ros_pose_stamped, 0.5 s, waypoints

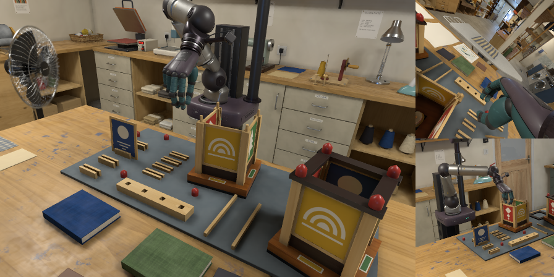R 585 194 246, 4 1 -100, 100 9 4, 26, tips 15 26 124, 24 67 125, 7 67 125, -10 40 66, -21 39 60. Base. Camera 1188 608 493, -79 -44 -44, -50 86 5
pose: {position: {x: 0.5850, y: 0.1944, z: 0.2457}, orientation: {x: 0.674, y: 0.739, z: 0.016, w: 0.011}}
gripper: {position: 0.0265}
thumb: {thumb_x: 0.0146, thumb_y: 0.0260, thumb_z: 0.1239}
index: {index_x: 0.0235, index_y: 0.0675, index_z: 0.1255}
middle: {middle_x: 0.0066, middle_y: 0.0675, middle_z: 0.1248}
ring: {ring_x: -0.0097, ring_y: 0.0403, ring_z: 0.0656}
little: {little_x: -0.0213, little_y: 0.0387, little_z: 0.0597}
base: {forward: 0.0000, left: 0.0000, turn_left: 0.000}

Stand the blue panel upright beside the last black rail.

pose: {position: {x: 0.5979, y: -0.0196, z: 0.1921}, orientation: {x: 0.703, y: 0.712, z: 0.003, w: -0.001}}
thumb: {thumb_x: 0.0146, thumb_y: 0.0261, thumb_z: 0.1239}
index: {index_x: 0.0233, index_y: 0.0674, index_z: 0.1254}
little: {little_x: -0.0207, little_y: 0.0386, little_z: 0.0598}
base: {forward: -0.0002, left: 0.0002, turn_left: 0.000}
